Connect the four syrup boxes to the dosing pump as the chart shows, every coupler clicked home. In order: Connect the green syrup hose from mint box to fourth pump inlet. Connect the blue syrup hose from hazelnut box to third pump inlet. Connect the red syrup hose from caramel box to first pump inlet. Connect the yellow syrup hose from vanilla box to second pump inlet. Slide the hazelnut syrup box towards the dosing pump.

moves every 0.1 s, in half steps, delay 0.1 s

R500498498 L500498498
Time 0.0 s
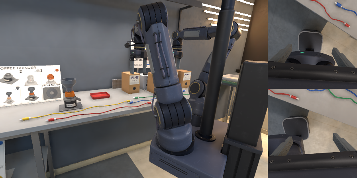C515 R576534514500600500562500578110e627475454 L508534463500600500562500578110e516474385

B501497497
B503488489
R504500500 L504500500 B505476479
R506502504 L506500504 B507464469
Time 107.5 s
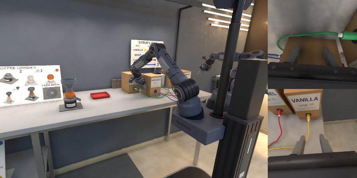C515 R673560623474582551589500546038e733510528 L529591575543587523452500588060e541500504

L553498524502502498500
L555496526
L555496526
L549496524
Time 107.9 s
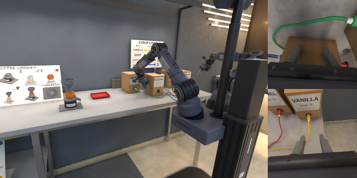C515 R673560623474582551589500546038e733510528 L536591579542588523452500587060e545500506

L545496520
L541496518
L539498516
L535498514
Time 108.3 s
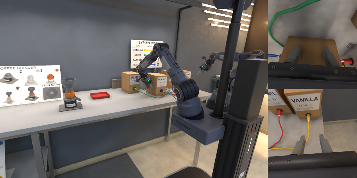C515 R673560623474582551589500546038e733510528 L543591582543587523452500588060e548500508

L529496513
L522496509
L516496505
L506494498
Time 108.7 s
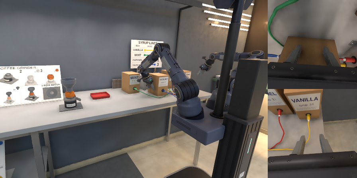C515 R673560623474582551589500546038e733510528 L546591584542588523452500588060e549500509

L496488494
L485476489
L479468487
L486478491
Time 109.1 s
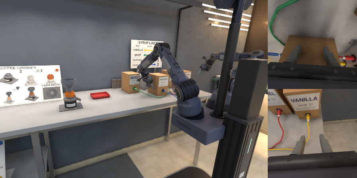C515 R674560623474582551589500546038e733510528 L546589584543587524453500588060e549499507

L496492494
hold
L500498498
L500496496
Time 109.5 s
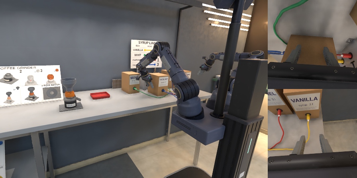C515 R673560623474582551589500546038e733510528 L543586582544587524453500588060e548498506

L498484490
L495468482500500500509
L494444466
L492424452500500500526
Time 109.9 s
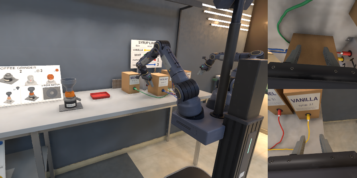C515 R673560623474582551589500546038e733510528 L543581580544587524453500588060e548496504

L493416438
L495416430500500500540
L497422424500500500529
L498426420500500500523
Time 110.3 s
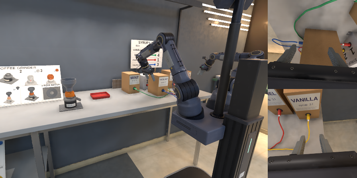C515 R673560623474582551589500546038e733510528 L541563566543587524452499588095e550485489

L501428422
L499432426
L497452444498502498500
L498468464
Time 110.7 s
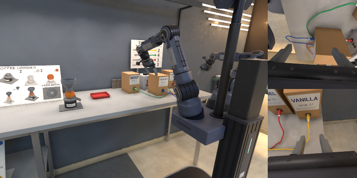C515 R673560623474582551589500546038e733510528 L541550552543587525452499588110e552477471

L499486482
hold
hold
L500498498
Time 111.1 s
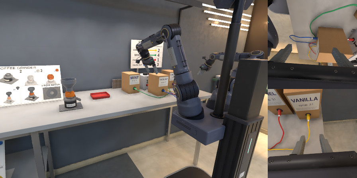C515 R673560623474582551589500546038e733510528 L541546548544587524453500588110e552476467

hold
hold
hold
hold
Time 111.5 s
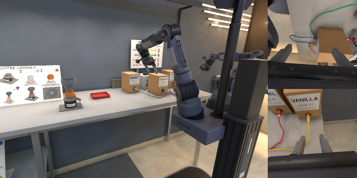C515 R673560623474582551589500546038e733510528 L541546548544587524453500588110e552476467

hold
hold
hold
hold
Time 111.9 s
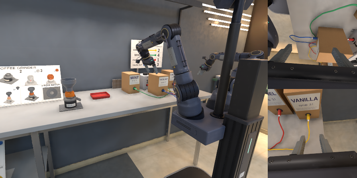C515 R673560623474582551589500546038e733510528 L541546548544587524453500588110e552476467

done
